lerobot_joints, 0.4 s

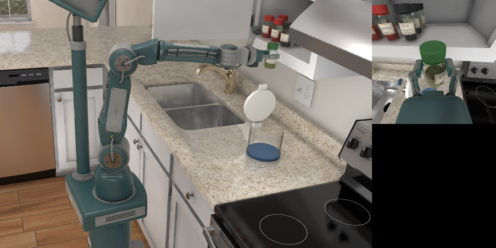R joints 21 -1 93 85 24 92, 588 -128 471, 100 5 -7, 5 -100 1, 44. Camera -442 -1406 930, 43 79 -43, 89 -45 6
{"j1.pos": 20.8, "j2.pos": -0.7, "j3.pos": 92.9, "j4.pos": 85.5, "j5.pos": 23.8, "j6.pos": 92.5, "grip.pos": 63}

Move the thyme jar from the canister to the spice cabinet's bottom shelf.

{"j1.pos": 18.4, "j2.pos": 3.8, "j3.pos": 77.7, "j4.pos": 57.8, "j5.pos": 22.7, "j6.pos": 122.5, "grip.pos": 50}
